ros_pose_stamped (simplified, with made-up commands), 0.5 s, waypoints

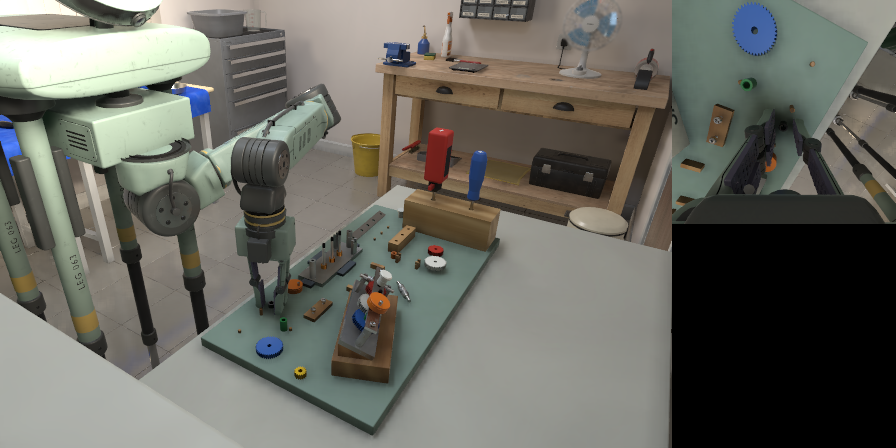R 496 -17 887, 0 0 -100, -92 -39 0, 23. Base. Camera 941 -519 1384, -47 75 -47, 84 54 1
pose: {position: {x: 0.4957, y: -0.0174, z: 0.8870}, orientation: {x: -0.833, y: 0.553, z: 0.002, w: 0.000}}
gripper: {position: 0.0230}
base: {forward: 0.0000, left: 0.0000, turn_left: 0.000}

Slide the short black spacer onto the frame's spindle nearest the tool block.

pose: {position: {x: 0.4957, y: -0.0174, z: 0.8862}, orientation: {x: -0.833, y: 0.553, z: 0.001, w: 0.001}}
gripper: {position: 0.0130}
